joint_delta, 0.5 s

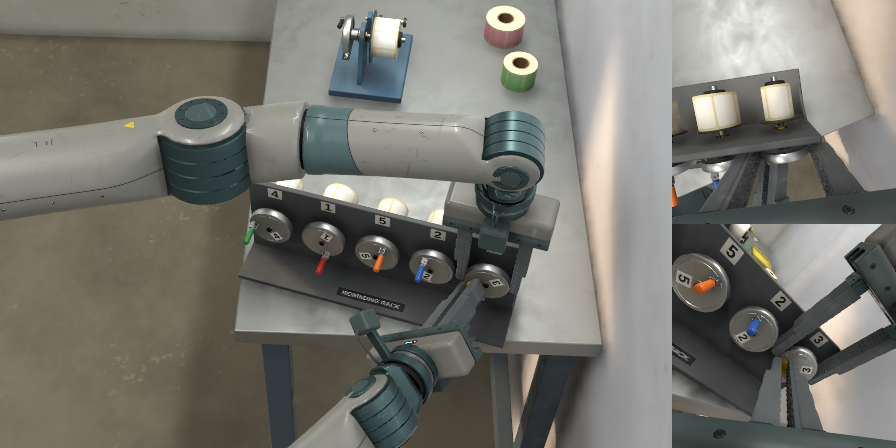R joints 61 -16 -51 42 77 -27 98, 809 346 937, 45 85 -27, 76 -21 61, 7. L joints 89 19 -79 25 74 -93 80, 835 370 946, 2 9 -100, 96 -27 0, 60. Torso joints 671. Camera 671 -434 2028, -3 63 -78, 100 5 0

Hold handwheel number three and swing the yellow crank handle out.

R484527500536492493510493 L500499501501501501496490
